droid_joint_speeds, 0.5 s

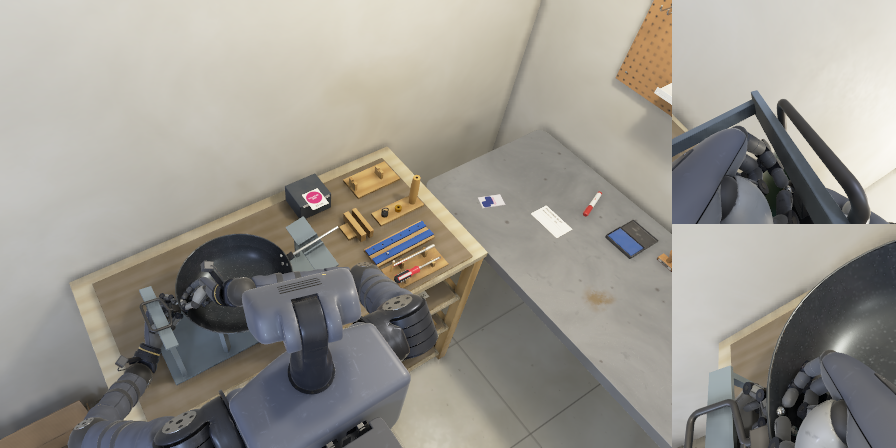R joints 47 17 -72 97 17 -56 134, 552 118 177, 16 86 -49, 84 -38 -39, 3, tips 17 34 106, 18 60 108, 6 43 71, -10 41 63, -22 39 58. L joints 44 36 -90 60 47 66 112, 557 119 177, -4 -94 35, -99 -1 -14, 0, tips 17 -36 105, 19 -54 107, 7 -44 65, -10 -43 57, -22 -41 52. Torso joints 774. Base. Camera -294 184 1478, 52 -34 -78, -52 -85 2

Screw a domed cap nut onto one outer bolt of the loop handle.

[0.01, 0.00, 0.00, 0.00, 0.01, 0.00, -0.01, 1.00, 0.000, 0.009, 0.001, 0.001, -0.009, 0.001, 0.000, 0.000, 0.007, 0.000, -0.002, 0.006, 0.002, 0.000, 0.004, 0.00, 0.00, 0.00, 0.00, 0.00, 0.00, 0.00, 1.00, 0.000, 0.000, 0.000, 0.000, 0.000, 0.000, 0.000, 0.000, 0.000, 0.000, 0.000, 0.000, 0.000, 0.000, 0.000, 0.000, 0.000, 0.000, 0.000]
